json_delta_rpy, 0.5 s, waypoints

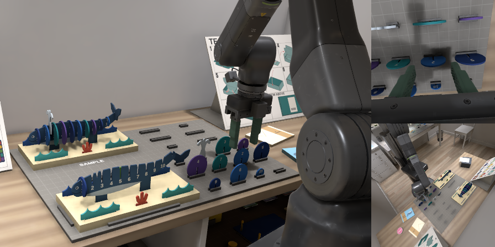R 441 -270 77, 0 0 -100, -16 -99 0, 58. Base. Camera -161 562 487, 65 -67 -35, -69 -72 9

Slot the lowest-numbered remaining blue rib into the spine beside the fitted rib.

{"arm": {"position": {"x": 0.2, "y": 0.0, "z": -42.3}}, "base": {"forward": 0.0, "left": 0.1, "turn_left": 0.0}}
